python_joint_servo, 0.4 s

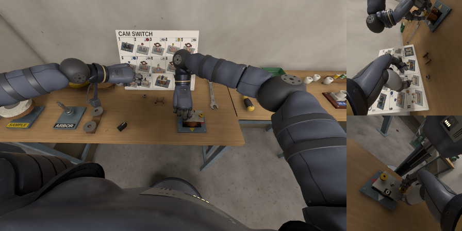R joints 85 -2 -94 66 117 -108 -126, 436 41 942, 0 0 -100, -96 -29 0, 17, tips 15 31 124, 24 64 126, 6 63 125, -10 40 66, -21 39 59. L joints 102 88 -109 126 79 -28 -33, 498 300 1012, 57 10 -82, -40 90 -16, 29, tips 15 -24 125, 24 -68 125, 7 -69 125, -10 -40 66, -21 -39 59. Torso joints 696. Head 14 56. Camera 119 18 1396, 54 13 -83, 24 -97 0
right.servo_j([1.485, -0.035, -1.639, 1.144, 2.037, -1.877, -2.194])
right.gripper.move(0.017)
right.move_thumb(0.015, 0.031, 0.124)
right.move_index(0.024, 0.064, 0.126)
right.move_middle(0.006, 0.063, 0.125)
right.move_ring(-0.010, 0.040, 0.066)
right.move_little(-0.021, 0.039, 0.059)
left.servo_j([1.778, 1.534, -1.901, 2.194, 1.374, -0.489, -0.567])
left.gripper.move(0.029)
left.move_thumb(0.015, -0.024, 0.125)
left.move_index(0.024, -0.068, 0.125)
left.move_middle(0.007, -0.069, 0.125)
left.move_ring(-0.010, -0.040, 0.066)
left.move_little(-0.021, -0.039, 0.059)
torso.move(0.696)
head.move(0.242, 0.978)

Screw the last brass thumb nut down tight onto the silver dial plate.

right.servo_j([1.464, 0.212, -1.595, 1.372, 2.128, -1.459, -1.536])
right.gripper.move(0.000)
right.move_thumb(0.017, 0.053, 0.116)
right.move_index(0.022, 0.052, 0.122)
right.move_middle(0.006, 0.052, 0.120)
right.move_ring(-0.010, 0.040, 0.063)
right.move_little(-0.021, 0.039, 0.057)
left.servo_j([1.782, 1.536, -1.897, 2.195, 1.383, -0.496, -0.572])
left.move_index(0.023, -0.069, 0.126)
left.move_middle(0.007, -0.069, 0.126)
torso.move(0.694)
head.move(0.240, 0.978)
